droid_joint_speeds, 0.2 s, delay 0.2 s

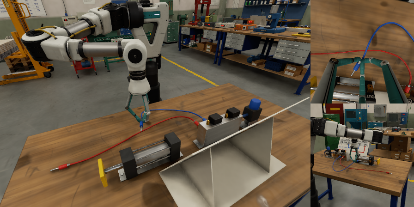R joints 72 56 -87 130 75 -87 1, 445 -196 82, 0 0 -100, 29 96 0, 1, tips 0 -12 198, 0 2 198, -6 4 196. Torso joints 464. Base. Camera 962 -310 496, -80 27 -53, 35 94 -4

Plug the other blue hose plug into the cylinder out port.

[-0.01, -0.25, -0.05, -0.23, -0.06, 0.03, -0.40, 0.74, 0.000, 0.000, 0.000, 0.000, 0.000, 0.000, 0.000, 0.000, 0.000, -0.001, 0.000, 0.000, 0.00]
